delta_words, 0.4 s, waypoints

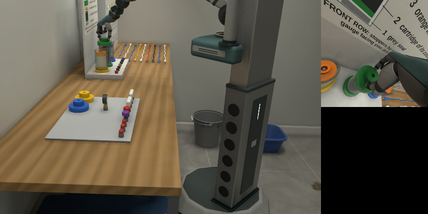R -312 328 1870, 0 100 0, -92 0 40, 23, tips 15 20 124, 15 72 125, 7 45 63. Base. Camera 518, 1 37 93, 100 -3 0

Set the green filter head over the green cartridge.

R down 11 tipaway 0 close 14t500499500i500499500m500500500 B500500500
